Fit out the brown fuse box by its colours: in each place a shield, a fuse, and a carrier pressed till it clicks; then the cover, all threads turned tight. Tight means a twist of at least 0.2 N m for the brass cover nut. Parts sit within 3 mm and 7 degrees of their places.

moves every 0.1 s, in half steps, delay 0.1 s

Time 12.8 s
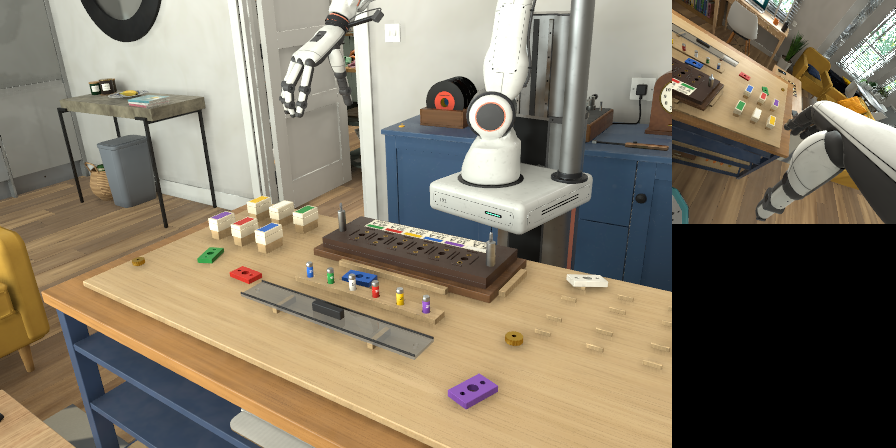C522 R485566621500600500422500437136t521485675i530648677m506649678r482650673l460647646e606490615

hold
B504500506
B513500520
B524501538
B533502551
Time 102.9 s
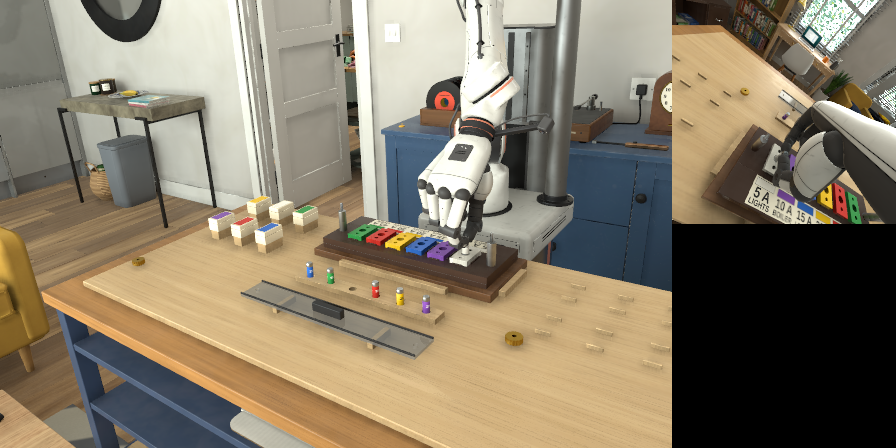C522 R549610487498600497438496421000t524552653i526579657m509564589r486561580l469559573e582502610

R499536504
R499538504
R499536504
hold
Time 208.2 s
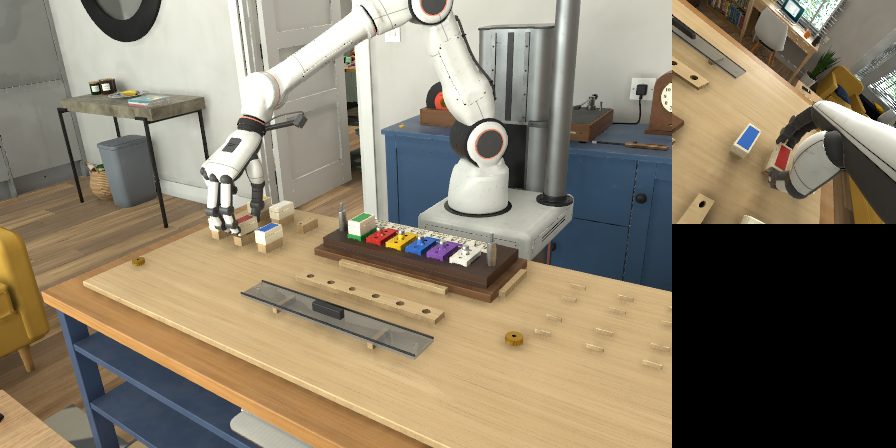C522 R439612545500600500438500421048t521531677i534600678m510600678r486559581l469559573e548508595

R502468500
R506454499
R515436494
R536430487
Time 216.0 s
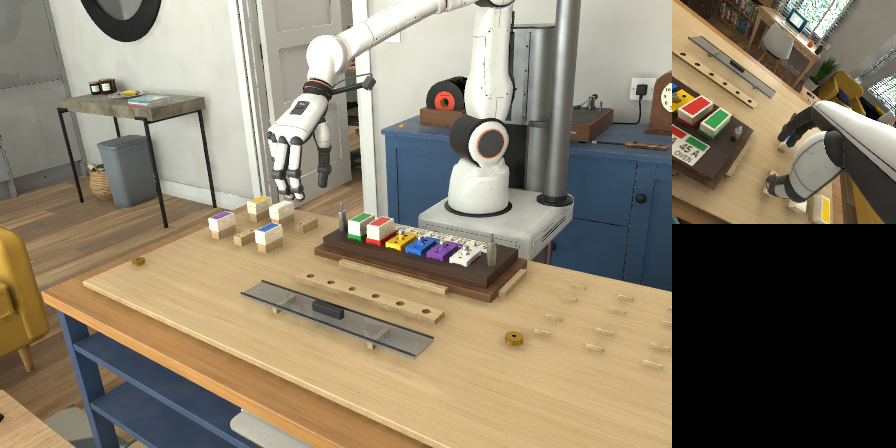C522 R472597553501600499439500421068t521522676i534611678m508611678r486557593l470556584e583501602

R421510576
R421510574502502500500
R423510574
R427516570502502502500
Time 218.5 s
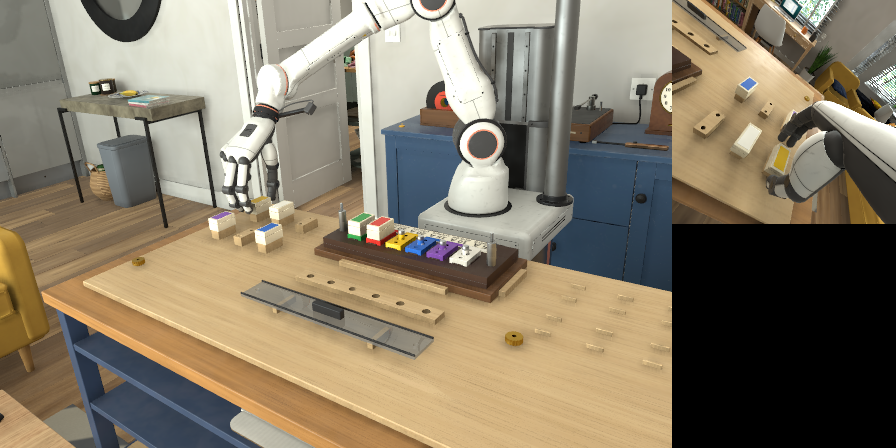C522 R443614581500600500438500421068t521522676i534611678m508611678r486557594l470556584e552506604

hold
Rt500503500i500497500m501497500
Rt500508500i500491500m501492500
Rt500512500i500488500m500488500
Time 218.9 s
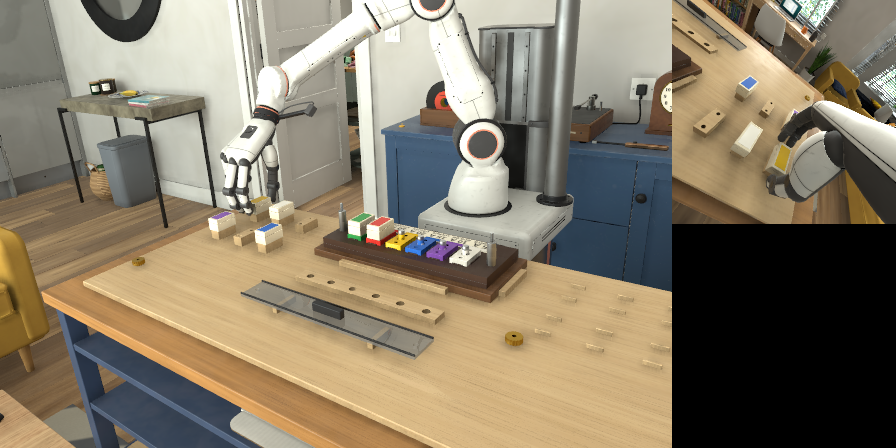C522 R443614581500600500438500421057t521527677i534605678m509606678r486557594l470556584e553506604

Rt500511500i500487500m500488500
Rt500505500i500499500m500495500
Rt501509498i499495498m500496498r500500499l500500499
Rt502522495i499490497m499492496r500500496l500500496
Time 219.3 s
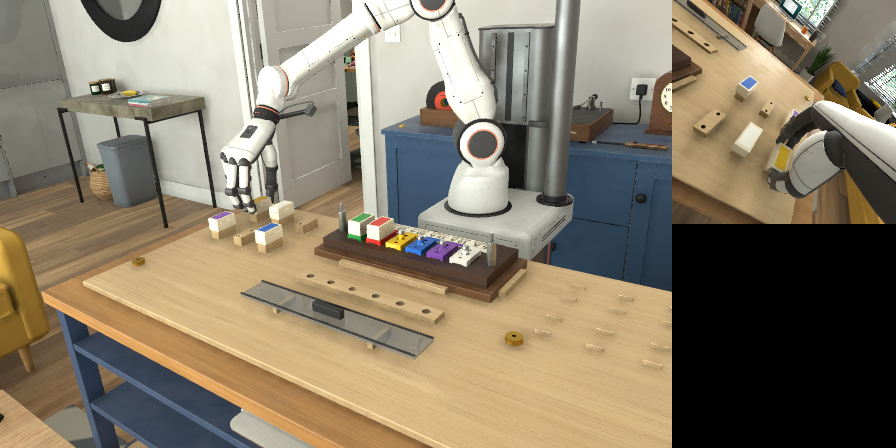C522 R443614581500600500438500421050t521530677i534601678m509601678r486557593l469556584e553506604

Rt503531492i498485497m499486495r500500496l501501496
Rr500500496l501501496
R500498500t502531492i498483496m500485495r500500496l501501497
Rr500501496l501501497
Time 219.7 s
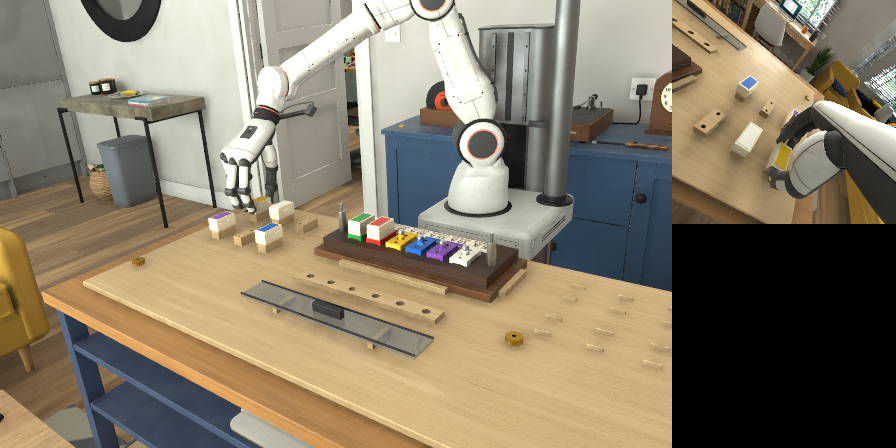C522 R443614581500600500438500421048t522531676i533601678m509600678r486557588l470557579e552506604

Rr500501496l500501497
hold
Rr500501496l500501497
hold
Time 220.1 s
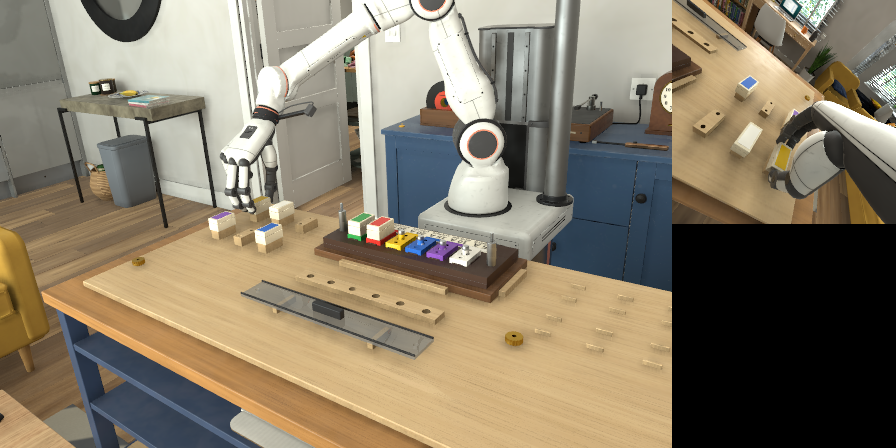C522 R443614581500600500438500421048t521531676i534600678m509600678r486558583l469558575e552506604

Rr500501497l500501497
R502496500
Rt503531492r499502498
hold
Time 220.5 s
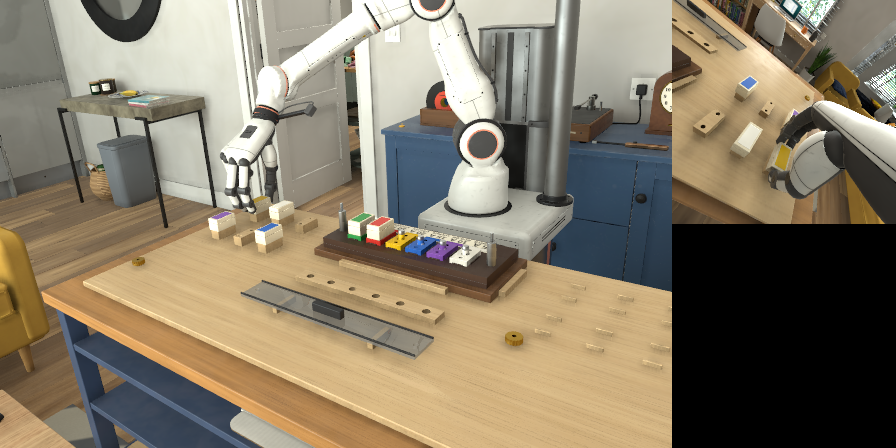C522 R443614581500600500438500421048t521531676i534600678m509600678r486559580l469559572e553506604

hold
R500494498
R500490498
R502486500
R502482500
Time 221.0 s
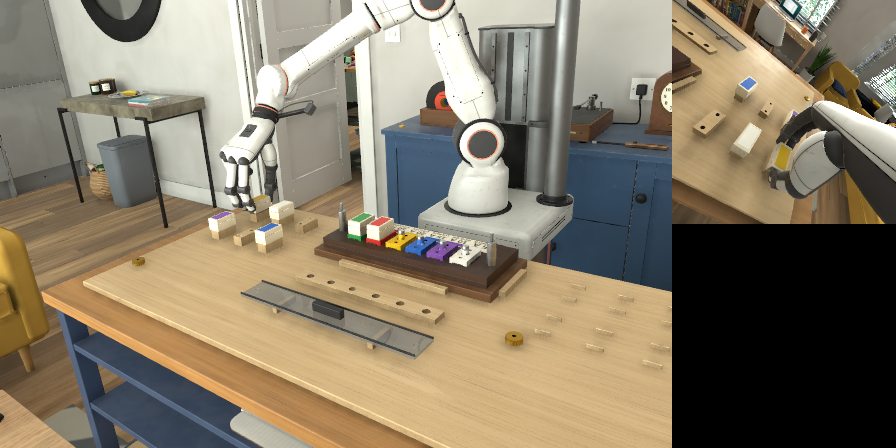C522 R443613581500600500438500421048t521531676i534600678m509600678r485560580l469559572e553506604

R500472500
R502462498
R509444491
R521432483
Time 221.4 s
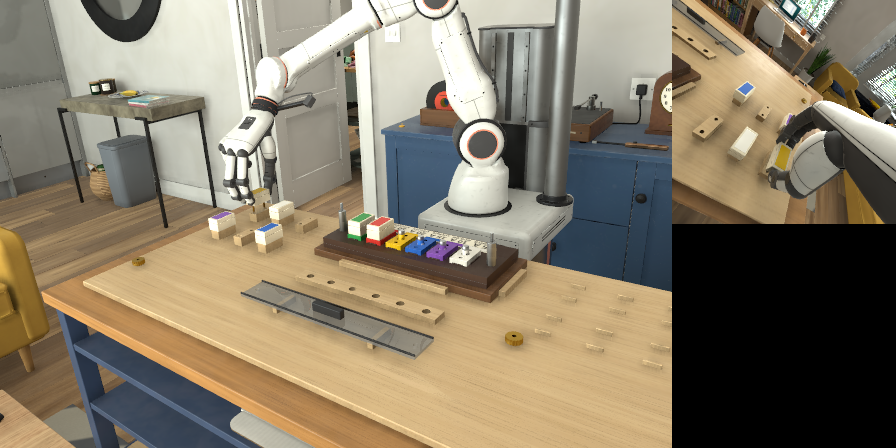C522 R443606580500600500438500421048t521531676i534600678m509600678r485560580l469559572e557505604

R542432464
R562444446
R574460436
R574470434
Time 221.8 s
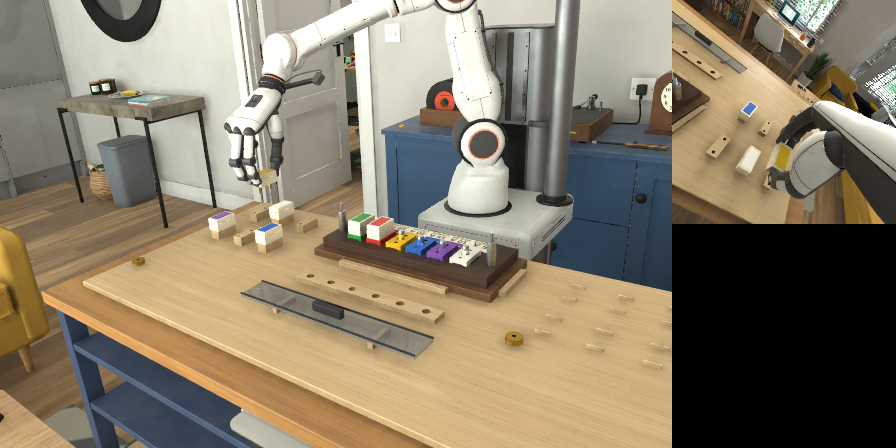C522 R455592569499600500438500421048t521531676i534600678m509600678r485560580l469559572e572502602

R576476432
R577476430
R577476430
R576476432
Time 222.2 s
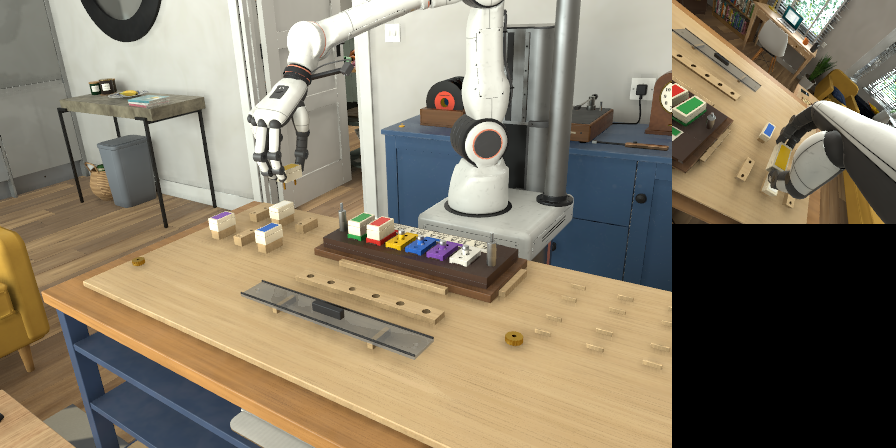C522 R469588556499600501438500421048t521531676i534600678m509600678r485560580l469559572e587502603

R578476432
R576476432
R575480430
R577486430
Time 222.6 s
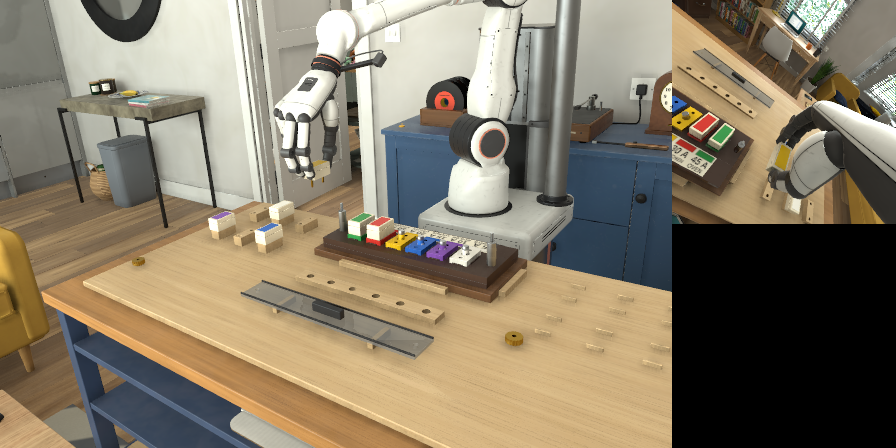C522 R486583541499600501438500421048t521531676i534600678m509600678r485560580l469559572e598503610

R577494430
R577502430
R577508430
R576516432
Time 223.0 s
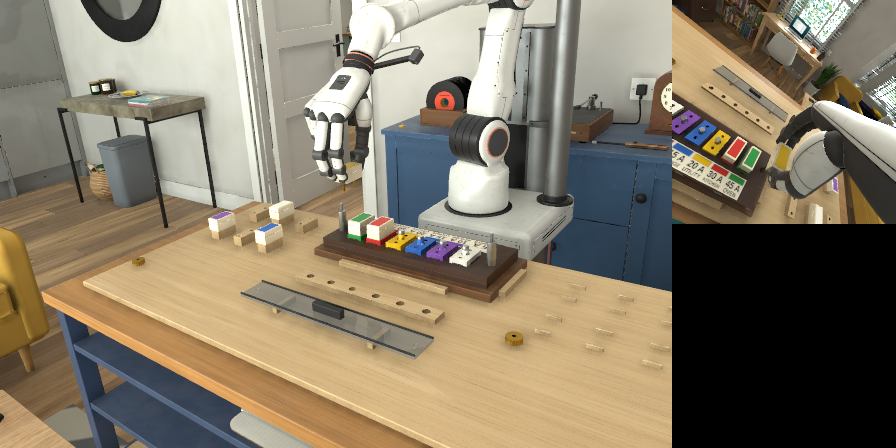C522 R503582525499600501438500421048t521531676i534600678m509600677r485560580l469559572e600505618

R574524434
R570534437
R553552451
R535566467
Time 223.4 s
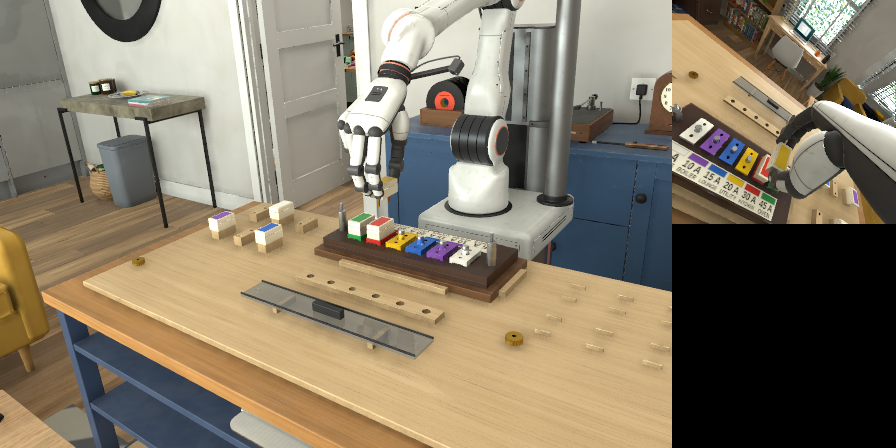C522 R520590510499600501439500421048t521531676i534600678m510600678r485560580l469559572e595505622

R518560484
R505540497
R500520502
R498506502
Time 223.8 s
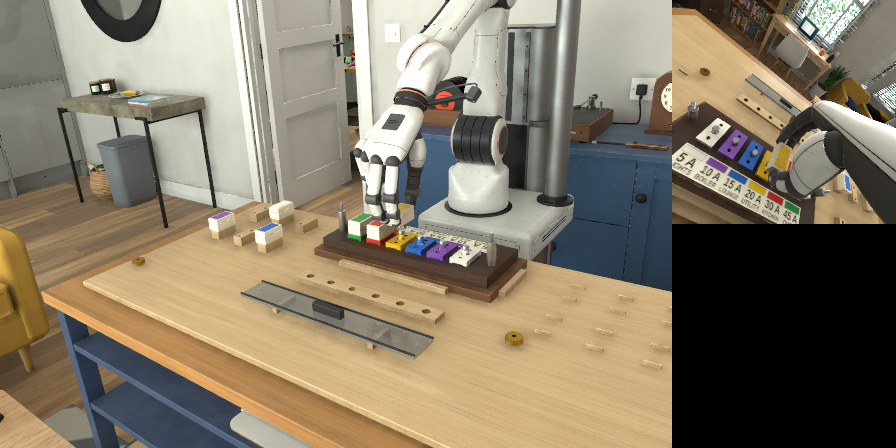C522 R522600508500600500439500421048t521531676i534600678m509600677r485560580l469559572e592504620

hold
hold
hold
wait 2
R498500502
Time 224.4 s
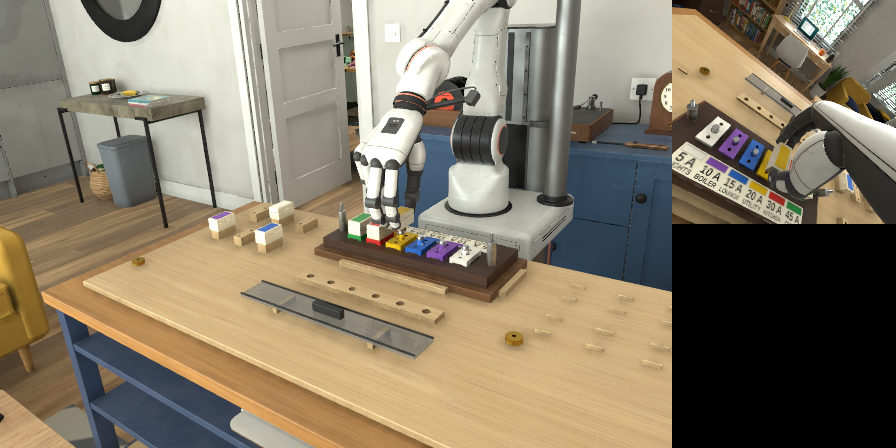C522 R522600508500600500439500421048t521531676i534600678m510600677r485560580l469559572e592504619

hold
hold
hold
R502506502
R502514502500502500500
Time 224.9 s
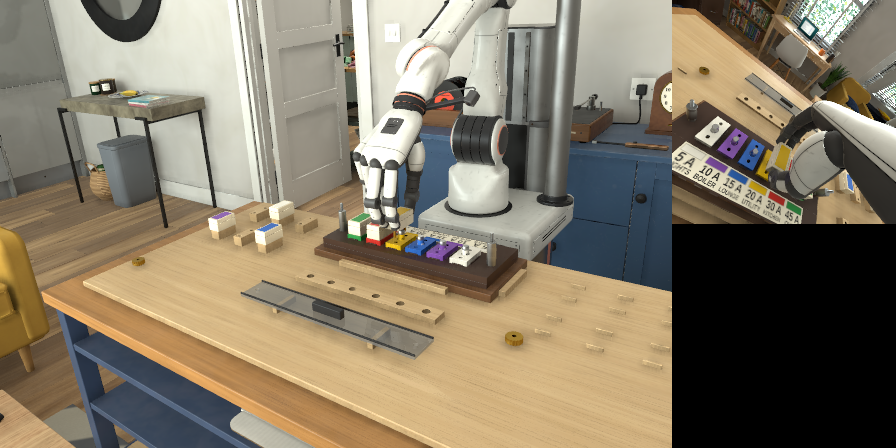C522 R522601508500600500439500421048t521531676i534600678m510600677r485560580l469559572e592504619

R502516502
R502514500
hold
hold
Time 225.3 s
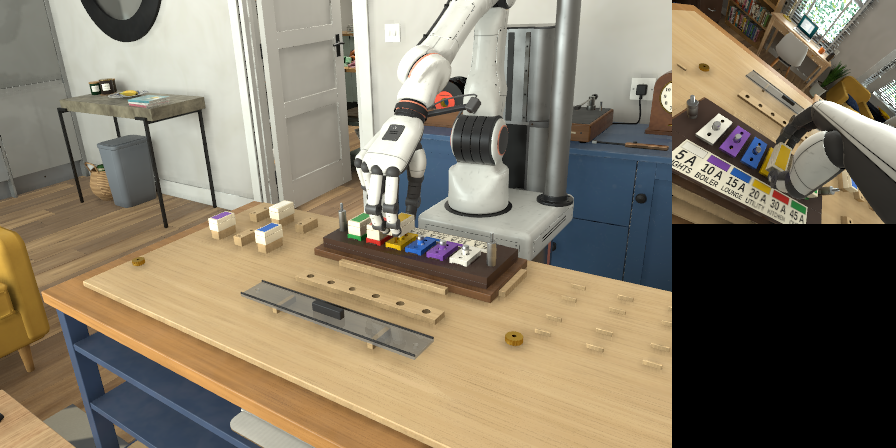C522 R522603508500600500438500422048t521531676i534600678m509600677r485560580l469559572e592504619

hold
R500508502t505543486i498478494m498480493r500501500
R500518502t505546485i498476494m498478493
R500526502t506546484
R500532502i497476493r500501499
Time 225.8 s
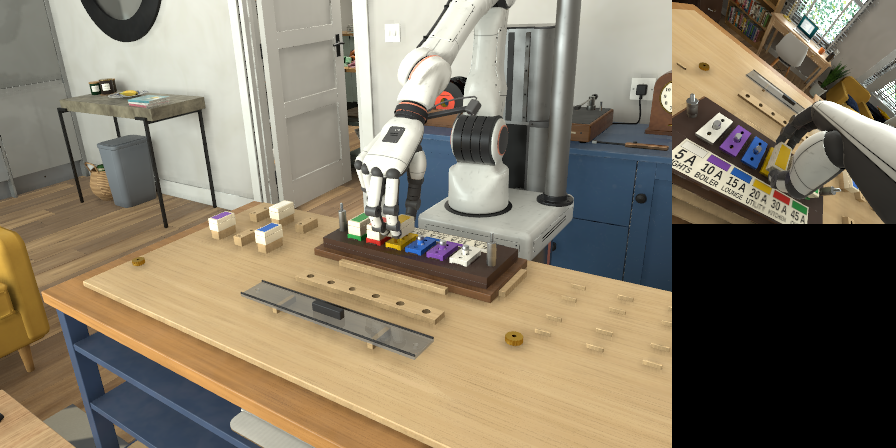C522 R522605508500600500438500422047t521532676i534600678m508600678r486561580l469559572e591503618

R500530502
R500534502t505546485m500478492
R500532502
hold
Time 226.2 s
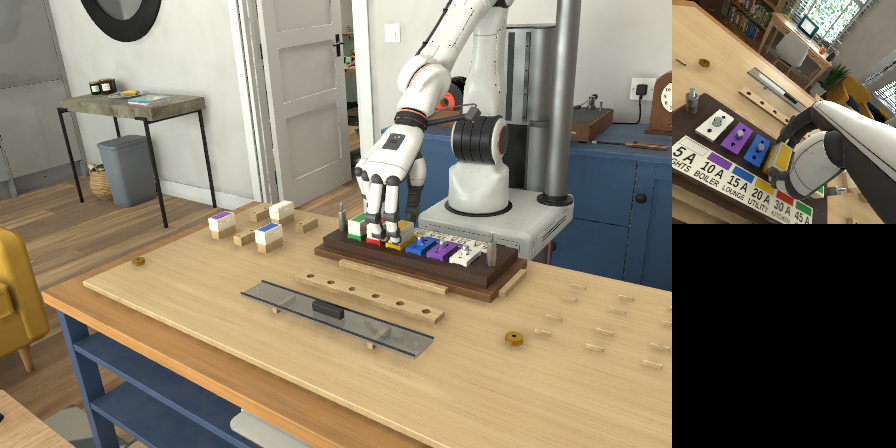C522 R522608508500600499438499421047t521531676i534599678m509599677r486561579l469559572e590503617

hold
R502514502t502524495i499488498m499489497
R502502502t500501500i500500501m500499500
R502500502t500499500i500501500m500501500
R502500502t500499500i500501500m500501500
